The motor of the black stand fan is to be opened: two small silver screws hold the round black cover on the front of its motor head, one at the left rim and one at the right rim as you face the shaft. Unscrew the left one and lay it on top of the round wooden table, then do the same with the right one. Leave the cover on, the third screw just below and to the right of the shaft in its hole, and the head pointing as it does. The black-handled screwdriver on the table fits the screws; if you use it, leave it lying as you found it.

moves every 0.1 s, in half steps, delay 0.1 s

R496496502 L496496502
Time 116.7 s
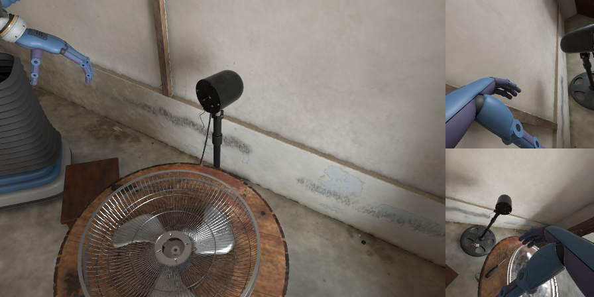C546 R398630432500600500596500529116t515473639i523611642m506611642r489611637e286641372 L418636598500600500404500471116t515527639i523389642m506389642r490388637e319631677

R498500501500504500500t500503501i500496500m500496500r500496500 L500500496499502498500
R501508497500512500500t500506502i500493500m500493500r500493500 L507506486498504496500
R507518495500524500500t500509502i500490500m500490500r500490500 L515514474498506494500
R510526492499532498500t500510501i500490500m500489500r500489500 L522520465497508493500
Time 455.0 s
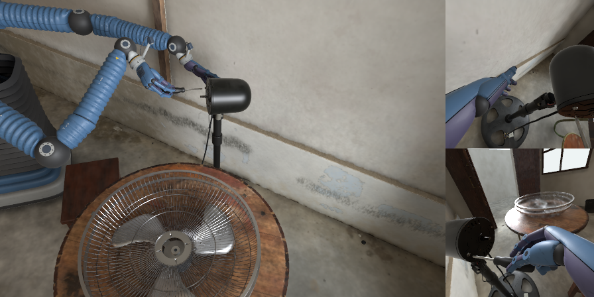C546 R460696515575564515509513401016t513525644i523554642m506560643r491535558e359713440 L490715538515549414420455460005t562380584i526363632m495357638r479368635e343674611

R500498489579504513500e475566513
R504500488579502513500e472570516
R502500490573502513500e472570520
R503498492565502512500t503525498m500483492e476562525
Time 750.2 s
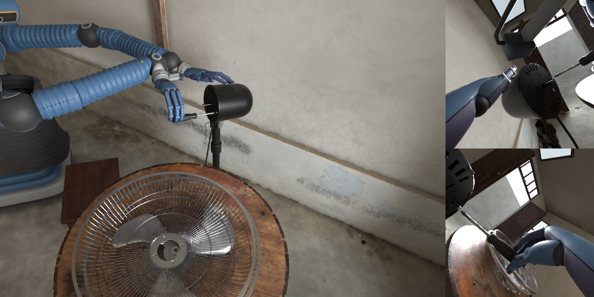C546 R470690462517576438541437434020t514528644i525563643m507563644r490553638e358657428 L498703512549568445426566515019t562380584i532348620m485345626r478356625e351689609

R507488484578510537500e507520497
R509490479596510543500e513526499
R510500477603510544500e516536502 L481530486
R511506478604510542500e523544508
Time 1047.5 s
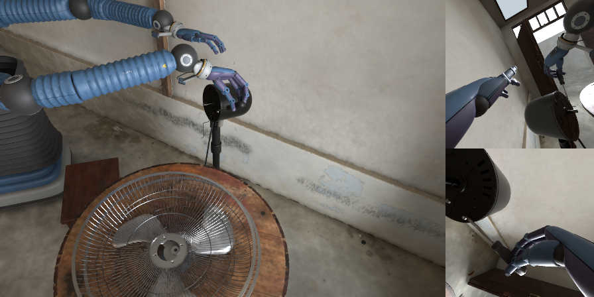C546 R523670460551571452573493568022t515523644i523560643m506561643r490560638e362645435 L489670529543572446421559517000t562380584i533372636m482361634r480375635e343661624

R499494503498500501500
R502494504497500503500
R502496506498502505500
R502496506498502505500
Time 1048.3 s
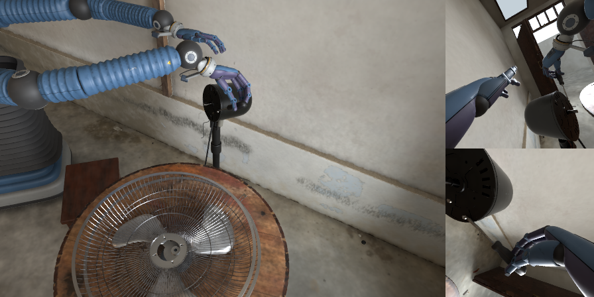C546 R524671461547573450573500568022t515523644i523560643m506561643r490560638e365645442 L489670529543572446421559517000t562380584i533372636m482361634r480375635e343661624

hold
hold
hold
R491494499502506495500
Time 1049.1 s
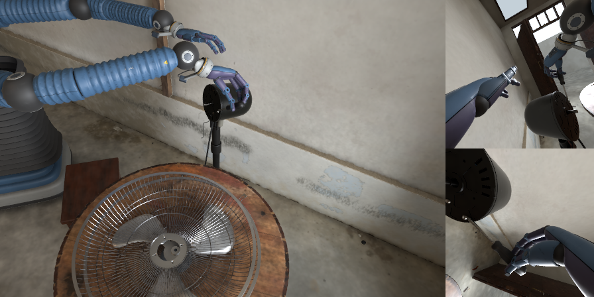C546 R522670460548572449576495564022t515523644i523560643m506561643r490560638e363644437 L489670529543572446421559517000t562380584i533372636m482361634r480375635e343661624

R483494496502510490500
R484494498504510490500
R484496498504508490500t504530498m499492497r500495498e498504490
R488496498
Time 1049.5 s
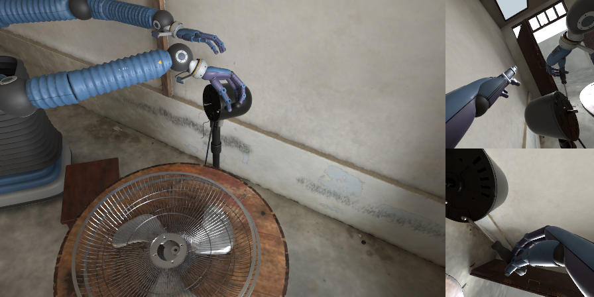C546 R519670458549569448580488559022t515523644i523560643m506561643r490560638e360644431 L489670529543572446421559517000t562380584i533372636m482361634r480375635e343661624

hold
R496494502
hold
hold
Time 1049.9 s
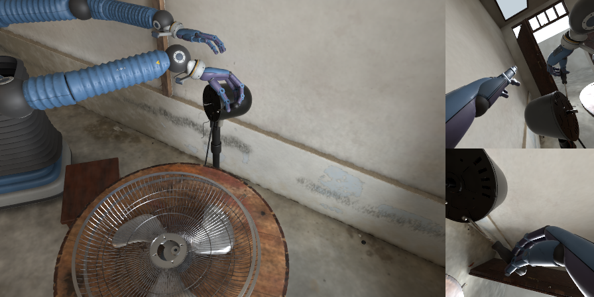C546 R519670458550569447580487559022t515523645i523560643m506561643r490560638e359644430 L489671529543572446421559517000t562380584i533372636m482361634r480375635e343661624

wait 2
R498496501
hold
R496498502
hold
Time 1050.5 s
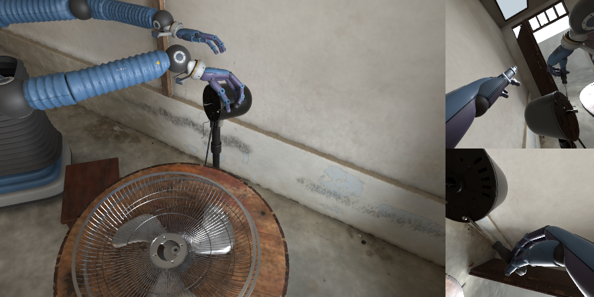C546 R519670458550569447580487559022t515523645i523560643m506561643r490560638e359644430 L489670529543572446421559517000t562380584i533372636m482361634r480375635e343661624

hold
R496496502
hold
R496496502
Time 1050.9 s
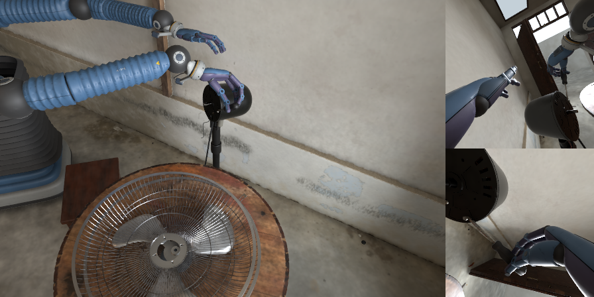C546 R519671458550569447580487559022t515523645i523560643m506561643r490559637e359644429 L489670529543572446421559517000t562380584i533372636m482361634r480375635e343661624

hold
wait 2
R502494504498500501500
R504496505499498503500
R504496505500496504500
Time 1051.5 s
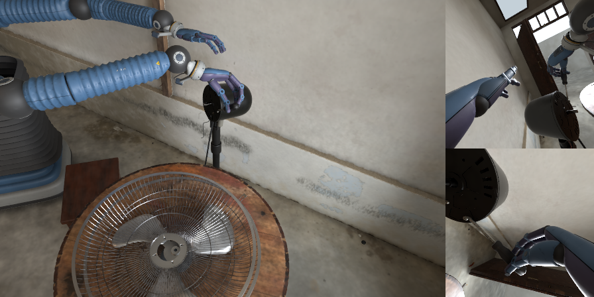C546 R519671458550569447580487559022t515523645i523560643m506561643r490559637e359644430 L489670529543572446421559517000t562380584i533372636m482361634r480375635e343661624

R504496505498496505500
R504494505497496503500
R503494507497496503500
R504496505500496504500
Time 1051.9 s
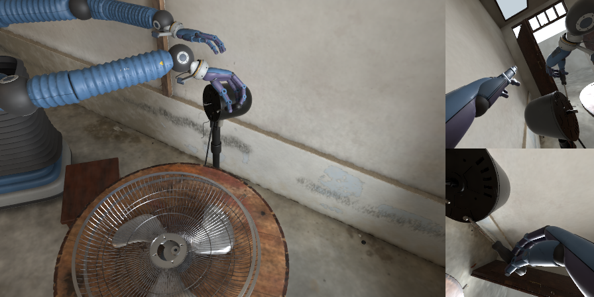C546 R520671459549570448578491561022t515523645i523560643m506561643r490559637e361644433 L489670529543572446421559517000t562380584i533372636m482361634r480375635e343661624

R504496505500496504500t503530497m500492496
hold
hold
R497494503499500498500
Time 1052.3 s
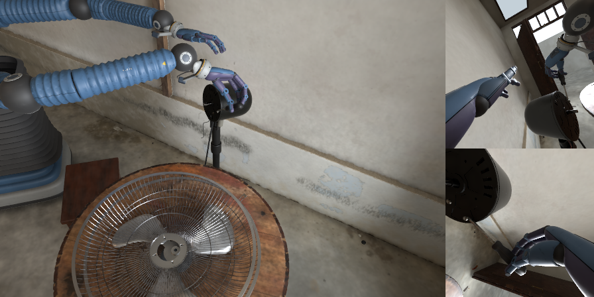C546 R522671459548572449577494564022t515523644i523560643m506561643r490559637e362644435 L489671529543572446421559517000t562380584i533372636m482361634r480375635e343661624

hold
hold
hold
R499494503498500501500
R501494502499498503500
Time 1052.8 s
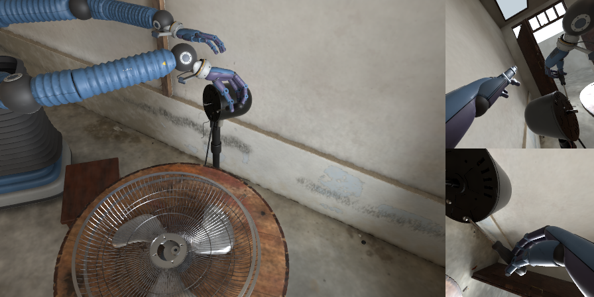C546 R522671460548571449577494564022t515523644i523560643m506561643r490559637e362644435 L489670529543572446421559517000t562380584i533372636m482361634r480375635e343661624

R502496504499498503500
R501496502499498503500
R502494504499496503500
R501494502499498503500
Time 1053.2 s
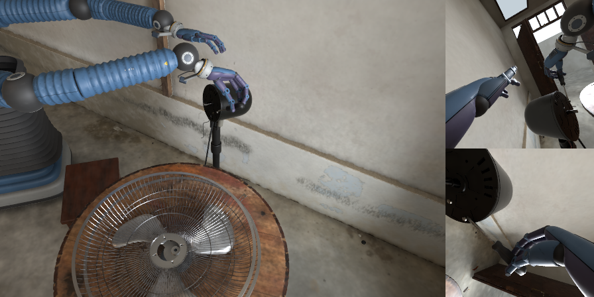C546 R523672460547572449576496565022t515523644i523560643m506561643r490559637e363645437 L489670529543572446421559517000t562380584i533372636m482361634r480375635e343661624

R501496502499498503500
R500496504499498503500
R500494504
hold
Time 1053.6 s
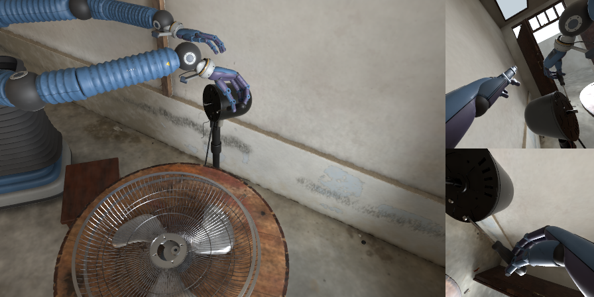C546 R523672460547573450574499567022t515523644i523560643m506561643r490559637e364645439 L489670529543572446421559517000t562380584i533372636m482361634r480375635e343661624

R496494502
hold
hold
hold
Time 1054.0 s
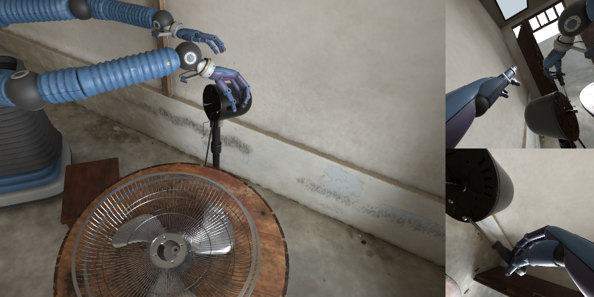C546 R524672460546573450574499567022t515523644i523560643m506561643r490559637e364645440 L489670529543572446421559517000t562380584i533372636m482361634r480375635e343661624

R494494500501502497500
R490492502502504495500
R489490500502504495500
R487490501502504495500
R488490498501506493500
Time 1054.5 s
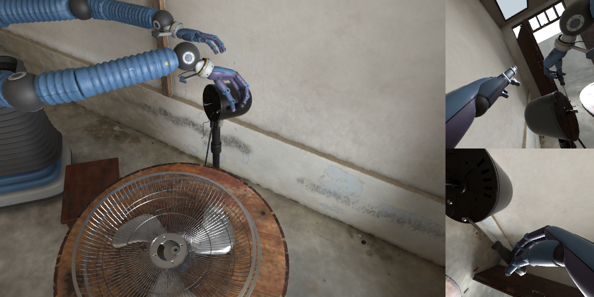C546 R523671460547572450575497566022t515523644i523560643m506561643r490559637e363645438 L489670529543572446421559517000t562380584i533372636m482361634r480375635e343661624

R489490500
R491490499500504496500e502498506
R493488499502504495500e505498507
R495486498e506504508
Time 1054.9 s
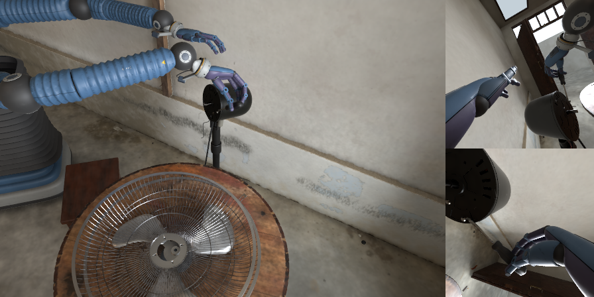C546 R521670460548571448577494563022t515523644i523560643m506561643r490559637e362643435 L489670529543572446421559517000t562380584i533372636m482361634r480375635e343661624

R496486495e509508511
R497484493500502500500e511508515
R495480489
R495480487
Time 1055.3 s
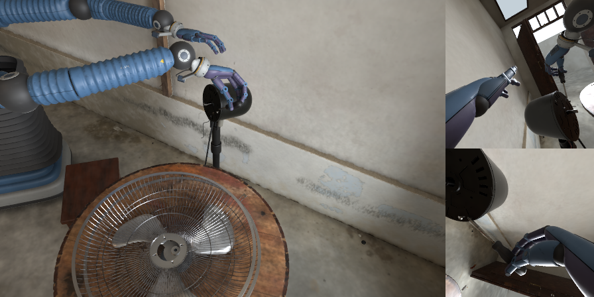C546 R521668458548571448578492562022t515523644i523560643m506561642r490559637e361642434 L489670529543572446421559517000t562380584i533372636m482361634r480375635e343661624

R492478486
R492484490
hold
R496496502
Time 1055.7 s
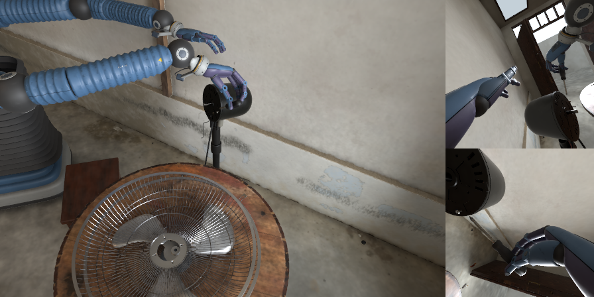C546 R520665456548571448578492562022t516524644i523560643m506561642r490559637e360642433 L489670529543572446421559517000t562380584i533372636m482361634r480375635e343661624

hold
hold
hold
hold
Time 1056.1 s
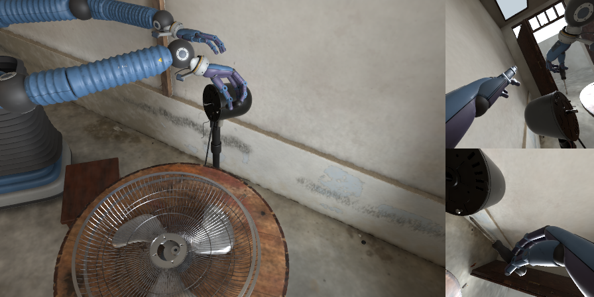C546 R520666456548571448578492562022t516524644i523560643m506561642r490559637e360642433 L489670529543572446421559517000t562380584i533372636m482361634r480375635e343661624

R496494502m500491496r500497499
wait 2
R478486488503502501500
R459478474506506504500
R440474464514512507500
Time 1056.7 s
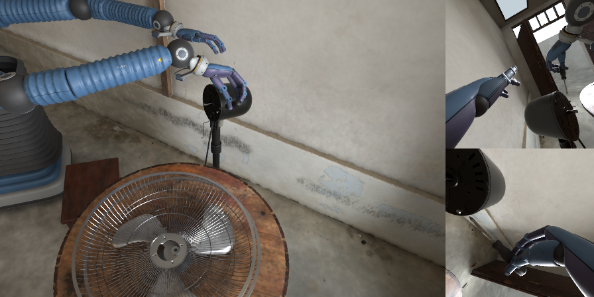C546 R519665455548571448579492561022t516524644i523560643m506561642r490559637e359642431 L490671529543572446421559517000t562380584i533372636m482361634r480375635e343661624

R431478468517518510500e472496459
R434488475521522513500e479496470
R442494489524526516500t501530497i497483493e490498487
R448502495524528516500e496498495
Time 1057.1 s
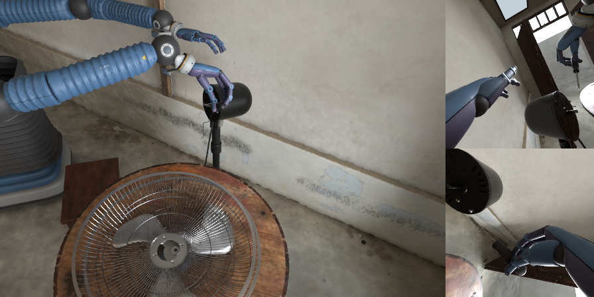C546 R506662448537580452586491551022t516524644i523560643m506561642r490559637e352640421 L489670529543572446421559517000t562380584i533372636m482361634r480375635e343661624

R449504497521530515500
R448500493521530513500
R448498493521530513500
R446500494521532513500
